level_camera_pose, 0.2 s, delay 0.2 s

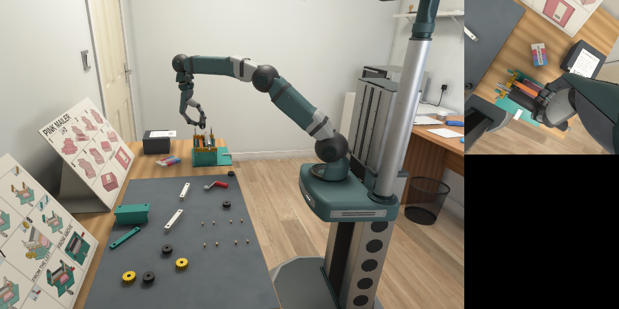R -127 363 1215, 74 67 -10, -67 74 -1, 19, tips 14 30 124, 23 63 125, 5 64 125. Base. Camera 527, 0 39 92, 100 -1 0
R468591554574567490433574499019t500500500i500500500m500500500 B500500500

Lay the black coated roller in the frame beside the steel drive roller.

R467603549576565494435576494004t505536483i498481493m500484492
